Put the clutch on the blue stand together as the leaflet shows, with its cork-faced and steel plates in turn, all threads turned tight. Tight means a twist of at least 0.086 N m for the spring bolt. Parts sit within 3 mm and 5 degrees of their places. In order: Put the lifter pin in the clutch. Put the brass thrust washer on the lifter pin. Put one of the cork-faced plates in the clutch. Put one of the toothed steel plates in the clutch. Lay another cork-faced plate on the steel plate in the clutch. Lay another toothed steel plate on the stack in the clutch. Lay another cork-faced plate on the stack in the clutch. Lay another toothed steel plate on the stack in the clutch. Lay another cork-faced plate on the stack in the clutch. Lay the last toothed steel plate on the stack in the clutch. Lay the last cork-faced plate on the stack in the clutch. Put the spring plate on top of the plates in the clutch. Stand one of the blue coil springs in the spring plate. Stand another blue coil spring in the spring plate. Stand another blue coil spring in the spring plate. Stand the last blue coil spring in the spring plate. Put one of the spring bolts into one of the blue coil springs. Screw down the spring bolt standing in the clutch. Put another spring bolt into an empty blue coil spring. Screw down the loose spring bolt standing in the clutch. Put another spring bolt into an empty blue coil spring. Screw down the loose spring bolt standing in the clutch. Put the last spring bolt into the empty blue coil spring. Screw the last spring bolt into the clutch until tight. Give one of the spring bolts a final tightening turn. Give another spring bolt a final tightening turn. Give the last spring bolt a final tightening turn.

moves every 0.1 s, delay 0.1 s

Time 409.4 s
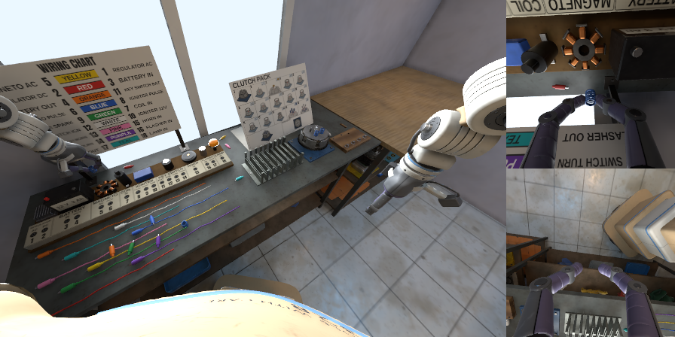C549 R585599305500600499420500440024t500479646i500520647e624519272 L360609346481593531414500448011t500514646i500486646e368531271 E508549

L546484470
L550489472498501499500e501495500
L554491475497504499500e505489509
L556492482493512499500
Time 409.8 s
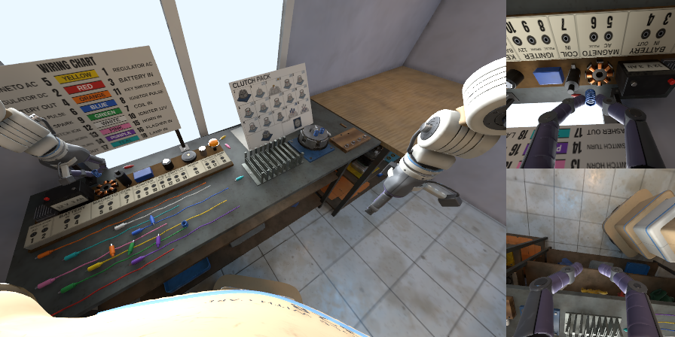C549 R585599305500600499420500440024t500479646i500520647e624519272 L379603335481593531414499450011t500514646i500486646e367529269 E508549

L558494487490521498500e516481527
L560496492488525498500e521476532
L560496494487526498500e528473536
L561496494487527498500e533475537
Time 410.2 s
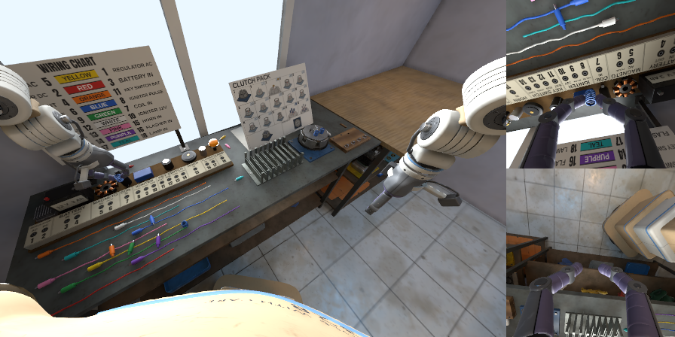C549 R585599305500600499420500440024t500479646i500520647e624519272 L404601331490597522403495478011t500514646i500486646e375520282 E508549

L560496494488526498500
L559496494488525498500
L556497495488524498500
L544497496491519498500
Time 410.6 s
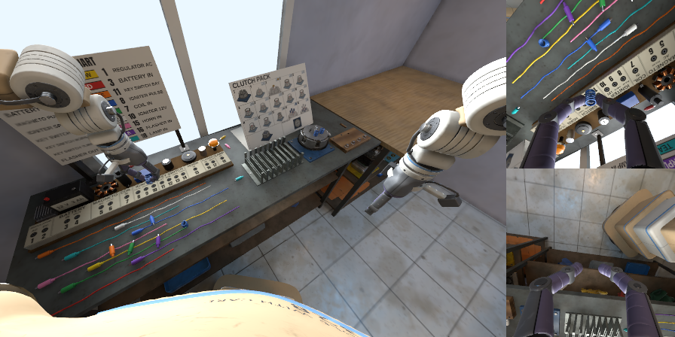C549 R584599305500600499420500440024t500479646i500520647e623519272 L425600329497599510401496511011t500514646i500486646e387514293 E508549

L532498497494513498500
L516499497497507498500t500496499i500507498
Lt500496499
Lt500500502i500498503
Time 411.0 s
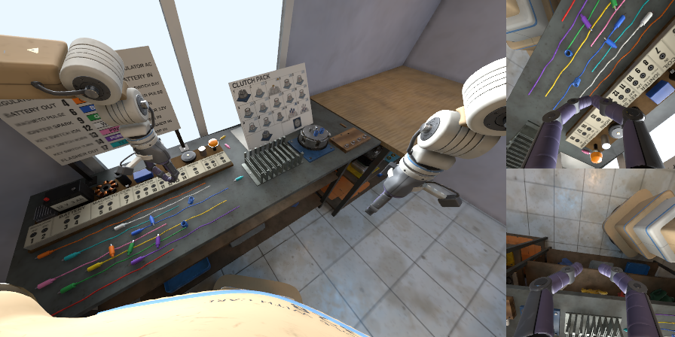C549 R584599305500600499420500440024t500479646i500520647e623519272 L439600327500600500405500532000t500508644i500495644e397513300 E508549

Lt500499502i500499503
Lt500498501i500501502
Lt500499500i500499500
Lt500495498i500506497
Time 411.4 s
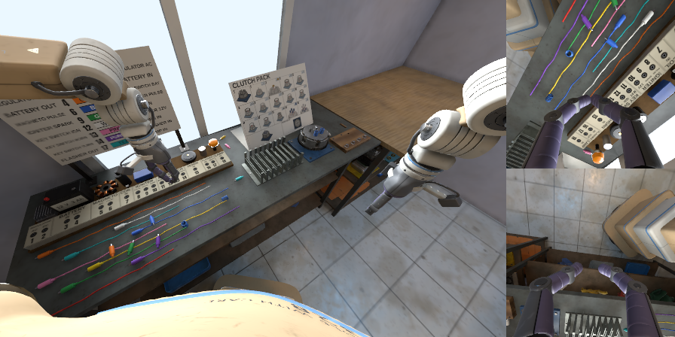C549 R584599305500600499420500440024t500479646i500520647e623519272 L439600327500600500405500532000t500508646i500493647e397513300 E508549

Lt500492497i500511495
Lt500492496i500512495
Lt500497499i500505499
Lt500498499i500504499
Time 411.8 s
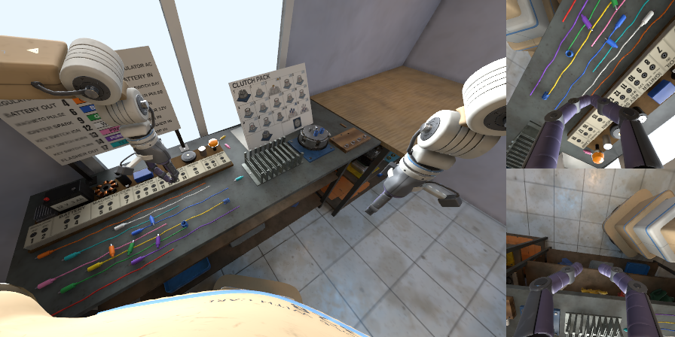C549 R584599305500600499420500440024t500479646i500520647e623519272 L439600327500600500405500532000t500506646i500494646e397513300 E508549

hold
L502499499498496498500t500501499i500501499
L505501499496489495500t500509500i500491500e500499500
L508502499494483491500t500516500i500483500e498502499
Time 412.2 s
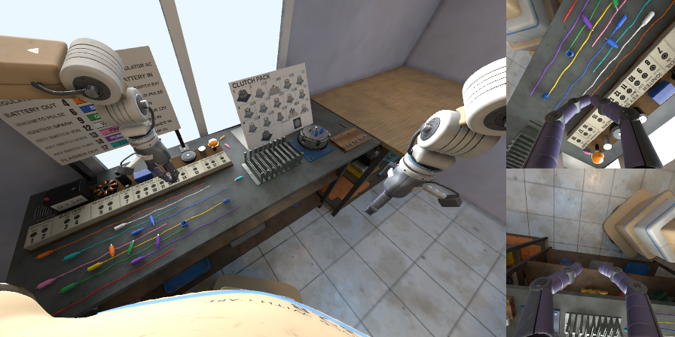C549 R584599305500600499420500440024t500479646i500520647e623519272 L440600327502600498404503528000t500508646i500494646e396513300 E508549

L510503500492478489500t500516500i500482500e492508498
L510504499491476488500t500510500i500488500
L510504499491476487500t500503500
L511504499491476487500
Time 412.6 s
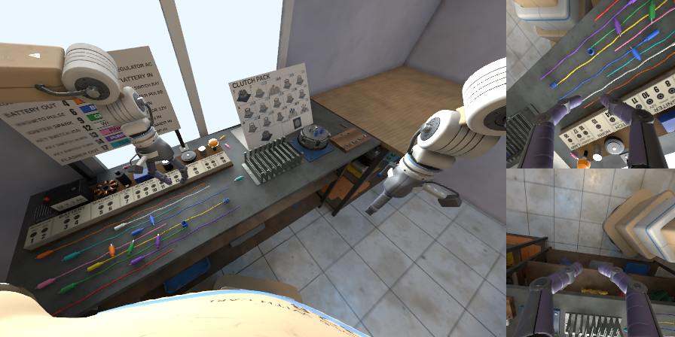C549 R584599305500600499420500440024t500479646i500520647e623519272 L445602327520597490402519495031t500525646i500477646e392518298 E508549

L511503499491476487500
L511503499491476488500
L511504498491476488500
L511505498491476487500
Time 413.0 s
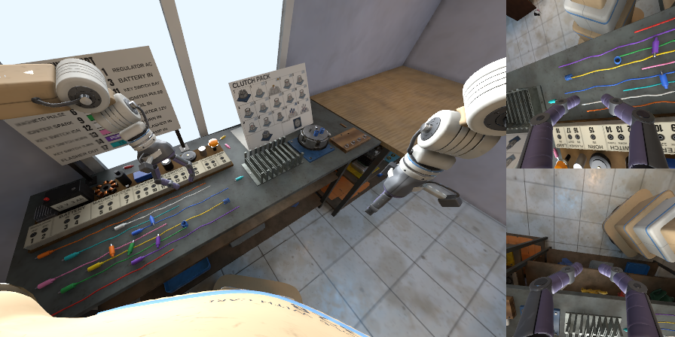C549 R584599305500600500420500440024t500479646i500520647e623519272 L450604327541590488416533458032t500524646i500476646e385526295 E508549

L510504498491476487500
L510505498491476487500
L510505498491476487500
L510505498491476487500
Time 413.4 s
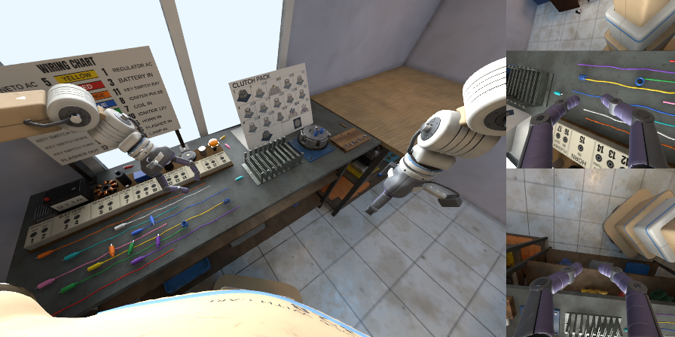C549 R585599305500600499420500440024t500479646i500520647e624519272 L455607327560580494443538427032t500524646i500476646e378534288 E508549

L510505498491476488500
L511506497491476488500
L512507497492476487500
L515511497492475487500
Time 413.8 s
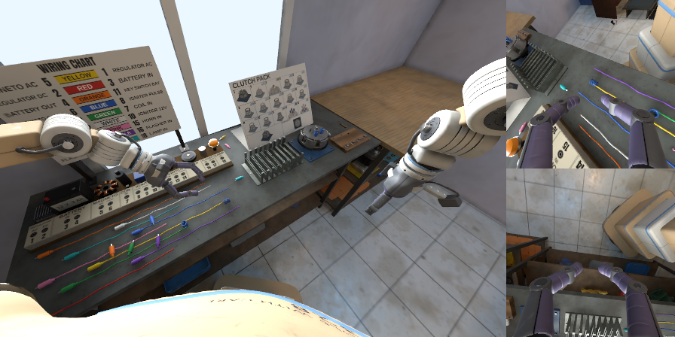C549 R585599305500600499420500440024t500479646i500520647e623519272 L460609327573568508480533408032t500524646i500476646e373541281 E508549

L519514497491475487500
L521517497491476487500
L521519497492476488500
L521520496492476488500e509524505
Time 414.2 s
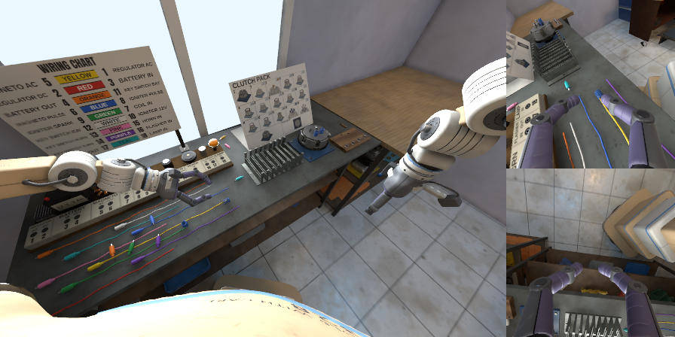C549 R585599305500600499420500440024t500479646i500520647e623519272 L467615327578557524514522403032t500524646i500476646e373547279 E508549

L520520496492476488500
L517517497493479490500
L513512497495484492500
L508507497497490495500
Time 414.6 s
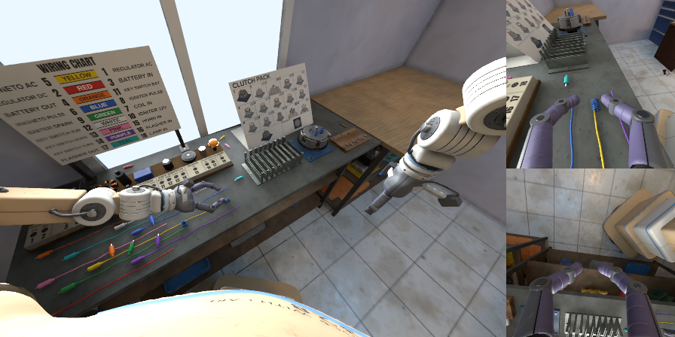C549 R585599305500600499420500440024t500479646i500520647e623519272 L474623327575549544548505412032t500524646i500476646e377558281 E508549

hold
hold
L501499498
hold
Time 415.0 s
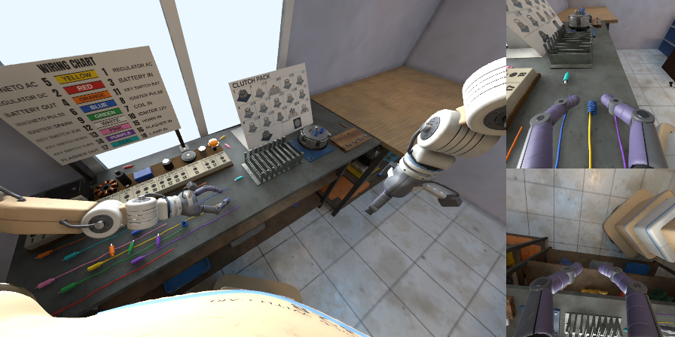C549 R585599305500600499420500440024t500479646i500520647e623519272 L476625327573547549555500417032t500524646i500476646e378562281 E508549

hold
L501499498
hold
hold
